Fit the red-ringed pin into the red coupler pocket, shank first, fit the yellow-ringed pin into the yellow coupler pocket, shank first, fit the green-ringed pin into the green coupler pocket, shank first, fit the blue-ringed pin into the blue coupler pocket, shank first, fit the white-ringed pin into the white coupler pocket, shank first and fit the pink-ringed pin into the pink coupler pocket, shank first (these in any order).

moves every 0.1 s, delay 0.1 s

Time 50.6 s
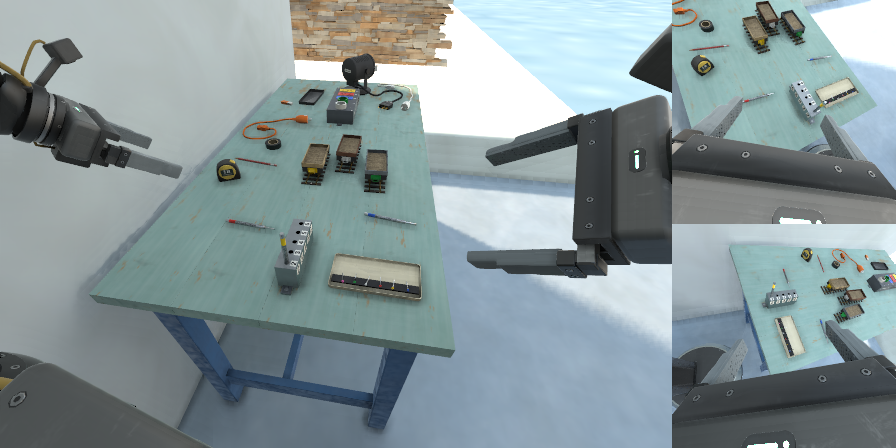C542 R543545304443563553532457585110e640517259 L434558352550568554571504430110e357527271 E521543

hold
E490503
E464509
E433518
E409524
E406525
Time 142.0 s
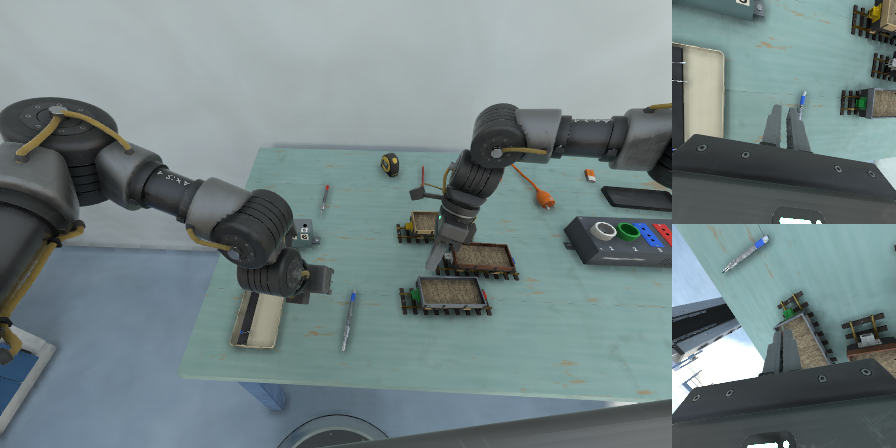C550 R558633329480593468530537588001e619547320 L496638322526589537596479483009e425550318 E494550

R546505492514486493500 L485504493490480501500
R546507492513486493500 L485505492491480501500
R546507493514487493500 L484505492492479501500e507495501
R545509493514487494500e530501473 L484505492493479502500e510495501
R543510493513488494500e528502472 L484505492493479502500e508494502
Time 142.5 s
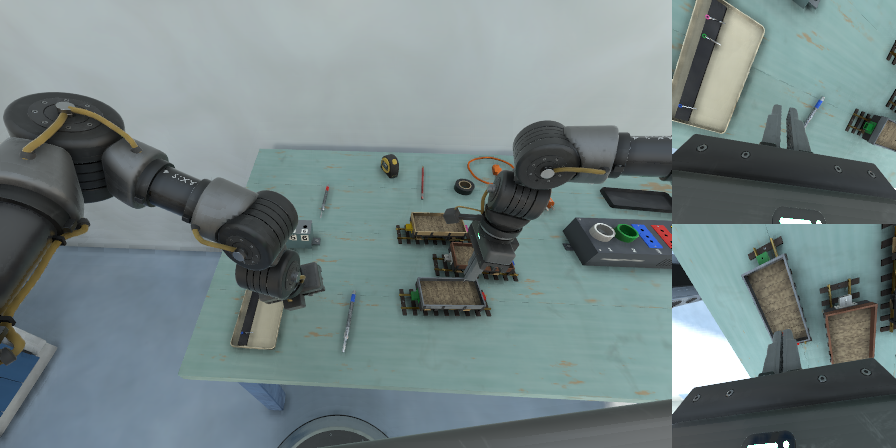C550 R580636326494599488512513598001e632545310 L488640319514594530596480519009e428548319 E494550

R535512494510490496500 L485504492493479502500e506497501
R524512495506494497500 L485505493494479502500e506499501
R511509497 L485506493494479503500e512492501
L484507493495479503500e514489501
L484506493495479503500e511491500
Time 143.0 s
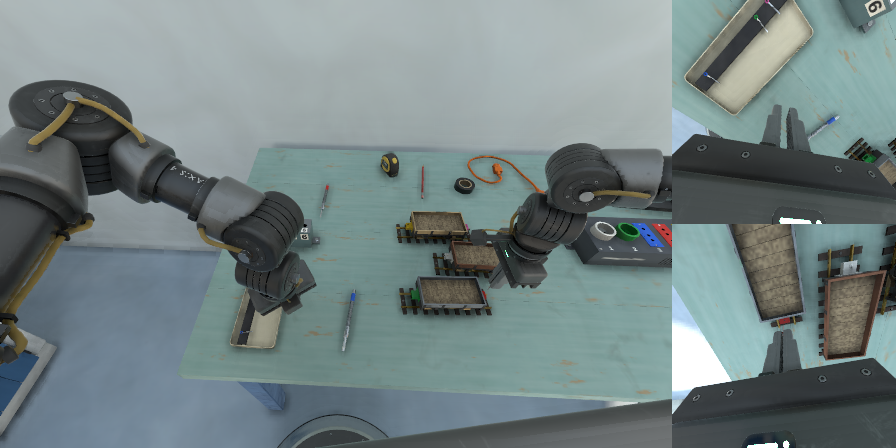C550 R592641324500600499500501600001e642547301 L481643315501597523584487552009e431546319 E494550

R500500500 L484506492496479504500e507500500
L485506493496478504500e506504500
L485505493497478504500e507502500
L485507493497478505500e509496501
R500500500 L484507492498479505500e513495500
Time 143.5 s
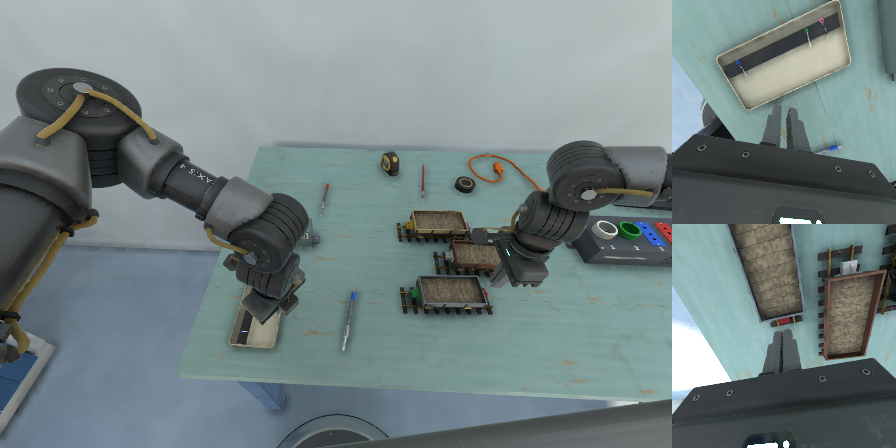C550 R592639324500600499500501600001e642546301 L474644312489598515562495579009e435543319 E494550

L485507493498479505500e511498500
L486508492499479505500
L486507494499479506500
L486508493500479506500
L486508494501479507500
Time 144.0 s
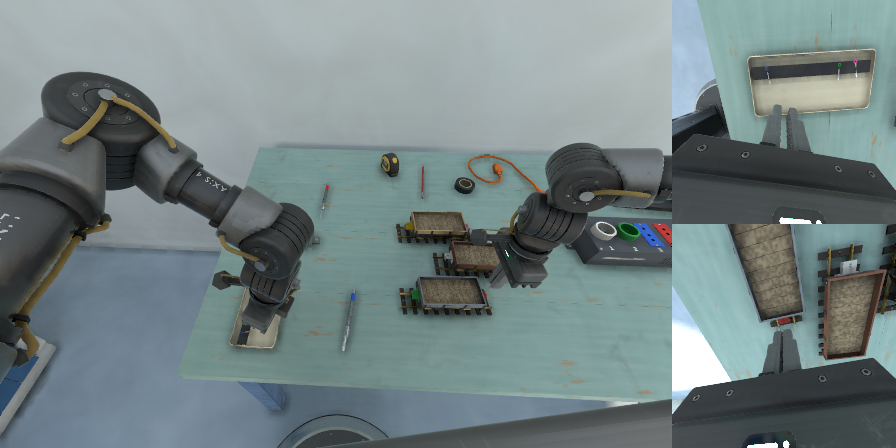C550 R592640324500600499501501600001e642547301 L467649308476597507531501595009e439544319 E494550

L487508493501479507500e512503500
L487510494501479507500e514500500
L488511494502480507500e513504500
L490513495502485505500e507511501
L493513497501491503500
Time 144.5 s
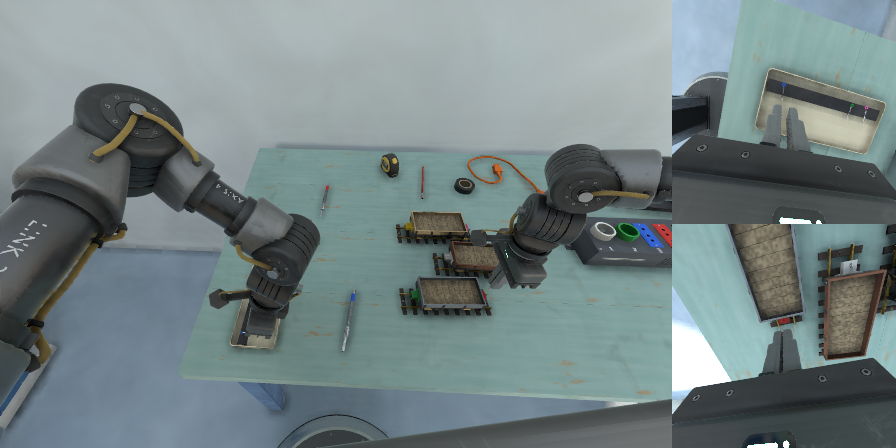C550 R592641324500600499501501600001e642547301 L462653306466594500501501600009e444547319 E494550

L496509498
L498505499500499501500
hold
hold
hold
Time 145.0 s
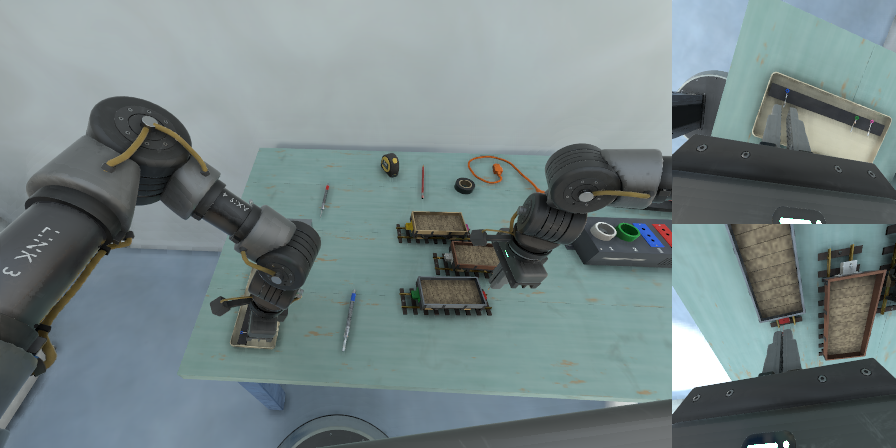C550 R592641324500600499501501600001e642547301 L460657305463593498493500600009e445551319 E494550

hold
hold
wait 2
R500506500501500500500 L496504499
R500512500 L492508499
R500515500502500500500 L490510499
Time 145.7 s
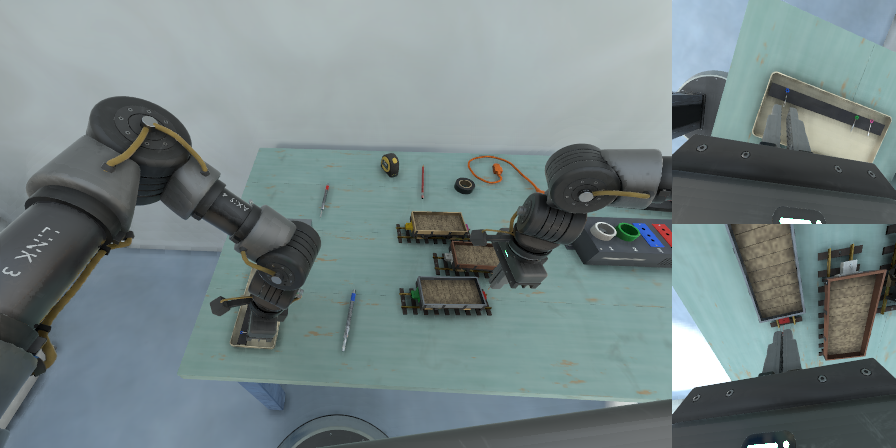C550 R592641324500600499500501600001e642547301 L460657305463593498493500600009e444551319 E494550

R499512501 L491509500
R500508500 L494506500
R500504500 L497504500
hold
R500501500
